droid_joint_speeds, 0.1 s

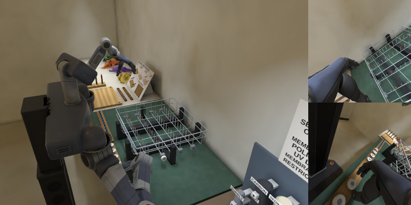R joints 67 68 -116 126 87 -58 -48, 222 -87 68, -7 0 -100, -26 97 2, 46, tips 15 16 124, 24 77 126, 6 77 125, -10 40 66, -21 39 60. L joints 83 97 -38 83 90 -106 3, 400 460 446, 0 0 -100, -100 0 0, 96, tips 15 12 123, 21 -106 124, 4 -106 125, -13 -107 122, -28 -104 102. Torso joints 574. Base. Camera 29 -911 986, 34 81 -48, 92 -39 0

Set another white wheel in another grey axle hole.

[-0.01, -0.01, -0.14, 0.07, -0.23, 0.06, -0.12, 0.52, 0.000, 0.000, 0.000, 0.000, 0.000, 0.000, 0.000, 0.000, 0.000, 0.000, 0.000, 0.000, 0.000, 0.000, 0.000, 0.00, 0.00, 0.00, 0.00, 0.00, 0.00, 0.00, 0.00, 0.000, 0.000, 0.000, 0.000, 0.000, 0.000, 0.000, 0.000, 0.000, 0.000, 0.000, 0.000, 0.000, 0.000, 0.000, -0.001, 0.000, 0.000, 0.00]
